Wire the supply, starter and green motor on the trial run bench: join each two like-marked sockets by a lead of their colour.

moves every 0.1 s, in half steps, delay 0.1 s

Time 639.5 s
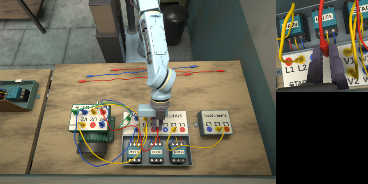C566 R514660282501574432400500498010e504606396

R491548513501488498500
R495534508501494498500
R499520504
R501512503
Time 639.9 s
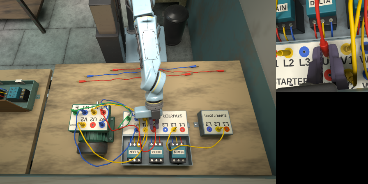C566 R512669285507574433400500490010e499606396

hold
hold
hold
R499500497
R500502493
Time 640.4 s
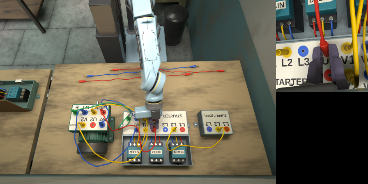C566 R513670285507574433400500490010e499606396

R500504488
R500504486
R500506486
R500506486502500501500
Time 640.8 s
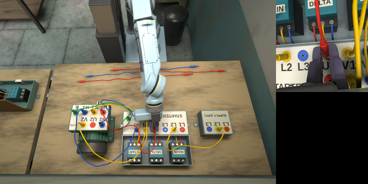C566 R513671283507574433400500490010e499607394

R500504486
R500504488
R500506493
R501508496
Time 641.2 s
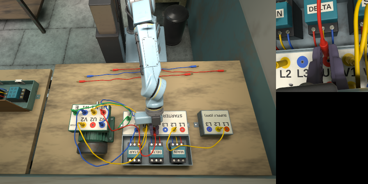C566 R513672280506575434400500490010e499609391

R498506499
R499506502
R498506506
R499506509
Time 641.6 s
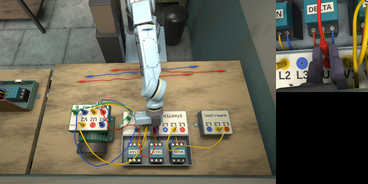C566 R513673280506574433400500490010e499609390

R499508509
R498508506
R497506508
R499506509
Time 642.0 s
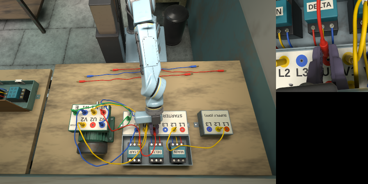C566 R513673281506574433400500490010e499608392

R500502507
R499502509
R498500511
R498502511
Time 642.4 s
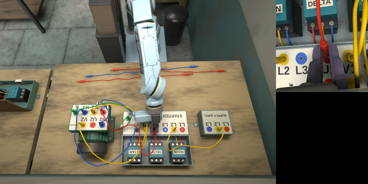C566 R513673282506574433400500490010e499608393

R498502511
R498504511
R498504511
R498504511
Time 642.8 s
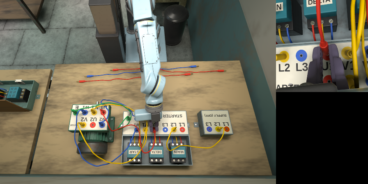C566 R512672283506574433400500490010e499607394

R498504511
R498506511e492498504
R498506511
R497504508
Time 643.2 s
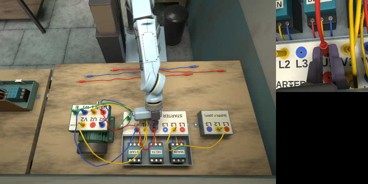C566 R512672285506574433400500490010e499607395

R499502504
R499498502
R499494502
R499492502
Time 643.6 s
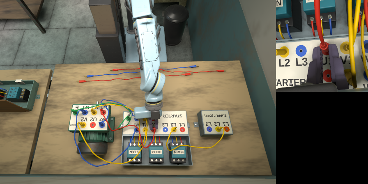C566 R512672285506575434400500490010e498606396

hold
hold
hold
R500500500496506499500
R501498498491512499500
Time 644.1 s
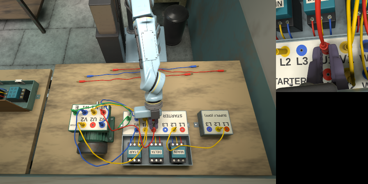C566 R512671286506575434400500490010e498606396

R503498499487518501500
R503500499484522502500
R504498501486520500500
R502496501488514500500
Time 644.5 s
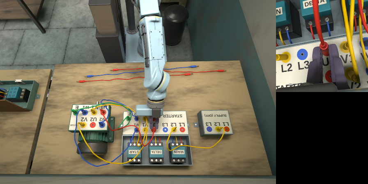C566 R512671285497568427400499503010e507605398

hold
hold
hold
hold
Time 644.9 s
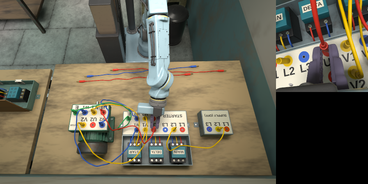C566 R512670285493564424400500509010e513604399

R500502500
R500504500
R500508500
R499510502
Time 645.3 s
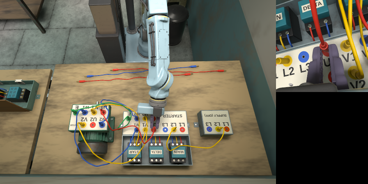C566 R512671285493564424400500509010e513604399

R499510502
R498510499
R499510497
R500508500
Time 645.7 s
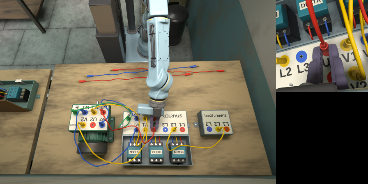C566 R512673285493564424400500509010e513605398

hold
hold
R500510500
R500516500
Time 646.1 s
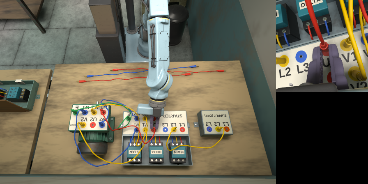C566 R512673286493564423400500509010e514605398

R500522500
R500524500
R500528500
R500528500
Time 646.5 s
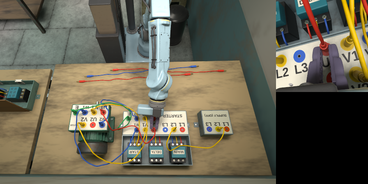C566 R512676286493563423400500509010e515605397

hold
R500522500506502499500
hold
hold
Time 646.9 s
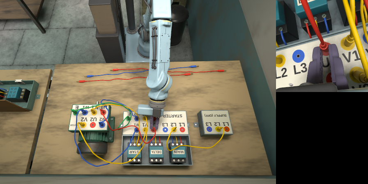C566 R512676286493562422400500509010e517605397

R501516498
R501510498
R501504498
R500498500
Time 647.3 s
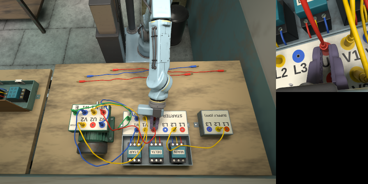C566 R512676286492564423400500510010e516605397

hold
hold
R500498500500500500510
R500498500500500500507
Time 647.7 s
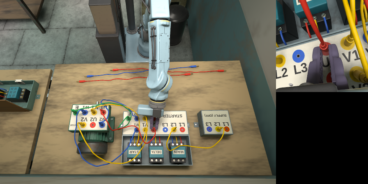C566 R512676286493565424400500510011e515605397

hold
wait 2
R500498500
R502494504
R504486512
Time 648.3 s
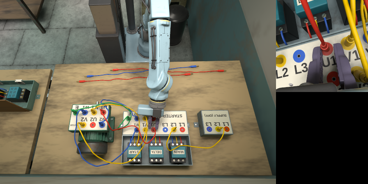C566 R512675286493565424400500510017e515605397

R504480519
R502470530503498499500e476484537
R496462543506494499500
R486464546509490501500
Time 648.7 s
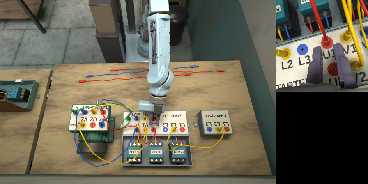C566 R513671290493565425400500509017e513603402

R485474541512488500500
R480480537516486498500e475492534
R473484537519482500500
R470488538521478502500
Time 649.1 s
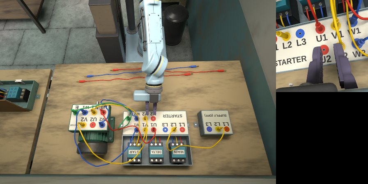C566 R509664299500571430400500501017e505600412

R460490539522478503500
R456492541527474503500
R451496542527472503500
R448500540526472505500
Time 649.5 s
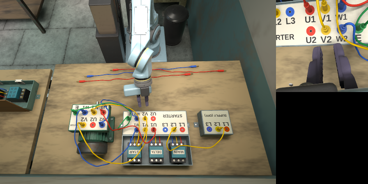C566 R501662308509583444401500483017e501599416

R446502539526472508500
R445502536527472510500
R444502538526474512500
R445506536526474512500
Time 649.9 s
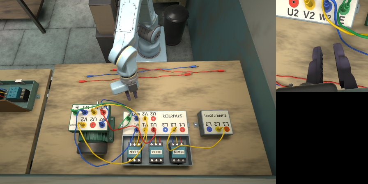C566 R490661317515592464407500463017e496600414

R446506534524474511500
R444506535524472514500
R442508534523472515500
R443508532521474516500
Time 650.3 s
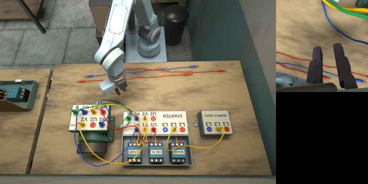C566 R477663325511598484417500445017e491602411

R443508532520474518500
R443508532521474519500
R446510531520474520500
R446510531518472519500
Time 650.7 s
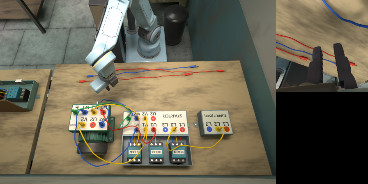C566 R465664331500600500429500429017e488603409

R445512533517472521500
R443514532516474523500
R444512530513474523500
R445514529513474523500
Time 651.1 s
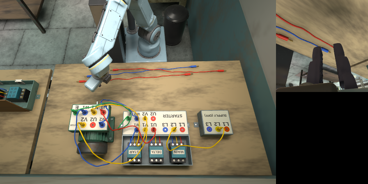C566 R452667338483598511446500416017e488603409

R447516530512474525500
R449518531511472524500
R449520531510472525500e500494519
R450524529508474527500
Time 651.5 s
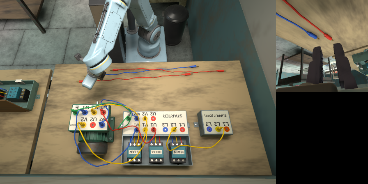C566 R441671345463592515464500407017e489602411

R454524527507474526500
R457524525505474525500
R461524522504474527500
R468524520504474527500
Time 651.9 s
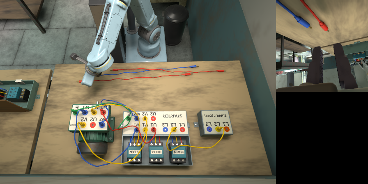C566 R430676351443581510483500401017e489601414

R476522515502474523500
R482518512500480519500
R489514509500486514500
R492510504499492509500
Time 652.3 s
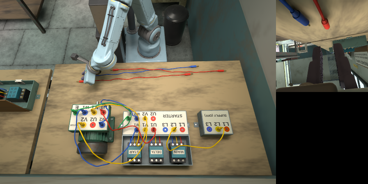C566 R424681355429570499501500400017e491600416

R496506502499496504500
hold
hold
R498502499500500500503
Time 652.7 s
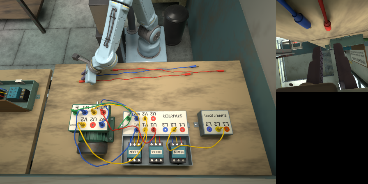C566 R423682355426567496506500400017e491600416

R494508498
R488516497
R481526492
R479532491
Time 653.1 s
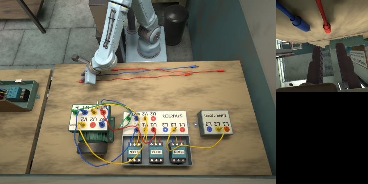C566 R422684355426567496506500400020e490601415

R487530494500498500500
R495522497
R498516499
R499512502
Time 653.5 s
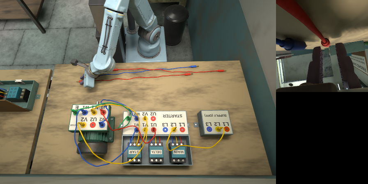C566 R419690353426567495506500400020e486603411

hold
R500502500
hold
hold
R500500500500500500480
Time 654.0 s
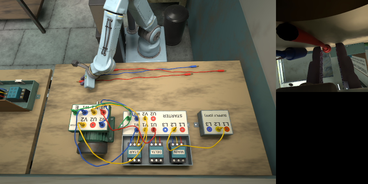C566 R419692354426567495506500400020e485604410

hold
hold
hold
hold
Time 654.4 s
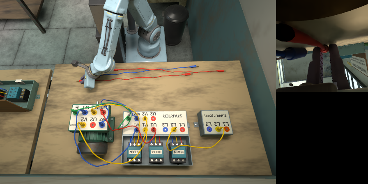C566 R419692354426567495506500400011e485604410

hold
hold
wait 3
Re506500494
hold
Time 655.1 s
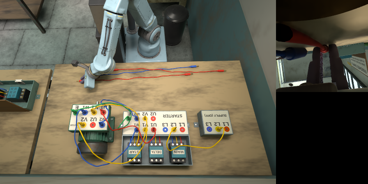C566 R419692354426567495506500400010e485604410

R501498498501502498500e512498493
R500492500501504496500e513498494
R501484498500508493500
R500472500500514488500
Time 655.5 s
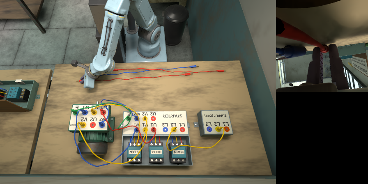C566 R419691353427568497505500400010e487603409

R502460497499520483500
R504448493497524479500
R504440493498526477500
R505436492497526476500
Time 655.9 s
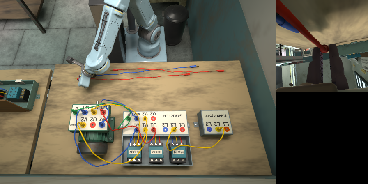C566 R419683353436576506491500400010e488602410

R508434488495526475500
R509434487494526477500
R507434486494528477500
R508436484493528478500
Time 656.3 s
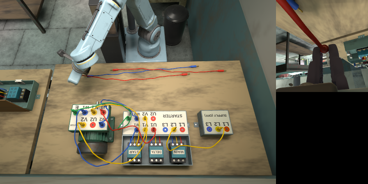C566 R421668350453587514471500404010e487603410

R510438481491526477500
R512438479490526479500
R513440477488528478500e473516480
R515442474487526480500
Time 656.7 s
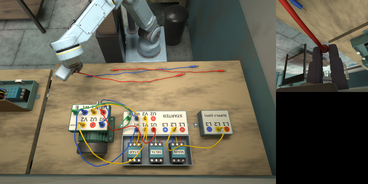C566 R423654346471595515453500412010e483605406

R514444471487526480500
R520446463486528481500
R521452461485526483500
R523454458483526482500
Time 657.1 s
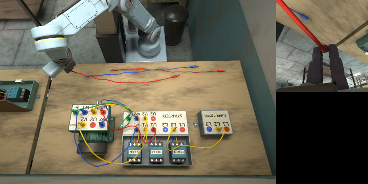C566 R427641339489599509435500424010e478610400

R525460452483526482500
R526470445482526483500
R528474442481528485500
R528480442480528487500
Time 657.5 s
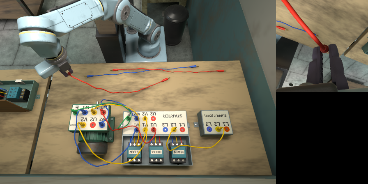C566 R433632329503600497422500438010e473616391

R531484439479526488500
R530486436477526487500
R530488433477526487500
R530490436478526490500
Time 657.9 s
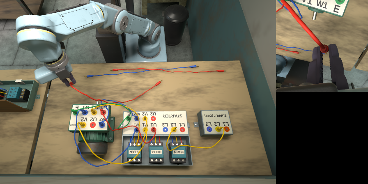C566 R439628315510597480411500455010e471622384

R530490436476526493500
R530490436476526493500
R529494438476526493500
R529502438474528495500
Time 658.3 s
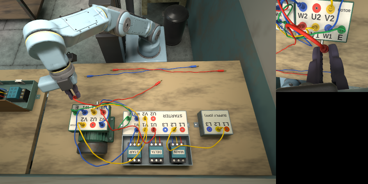C566 R446626301510592462404500474010e474622382

R526512445475526498500
R520528456477524499500
R513538466477524499500
R510548478480522501500e522468543
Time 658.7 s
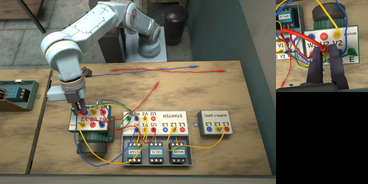C566 R451629289504583445400500493010e481615387

R507556486484518502500
R504554493488512500500
R504544498493506500500
R500532500
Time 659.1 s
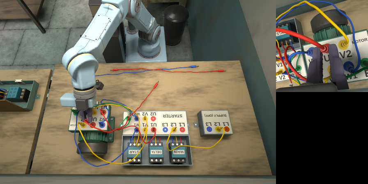C566 R453640285496576435400500507010e485610394

R500522500
R500512500
R500506500
hold
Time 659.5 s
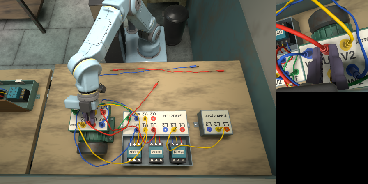C566 R453646285495575434400500508010e485609395

hold
hold
R500502500
R499504502
R499506502
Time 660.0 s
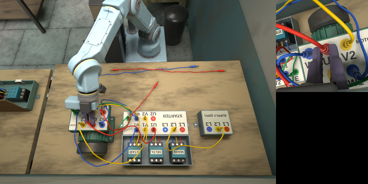C566 R453646285495575434400500507010e485610395

R500508500
R500510500
R500510500500502500500
R500508500
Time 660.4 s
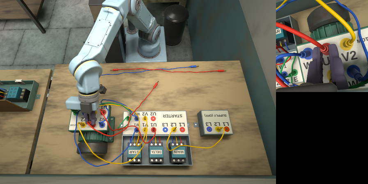C566 R453648285495575434400500508010e485609395

R500508500
hold
hold
R500510500
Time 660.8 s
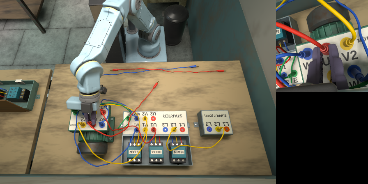C566 R453649285494575434400500508010e485609396

R500514500
R500520500
R499524502
R498526499
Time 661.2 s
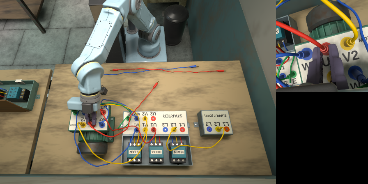C566 R454650285494574433400500508010e485609396

R498524499
hold
hold
R498516499
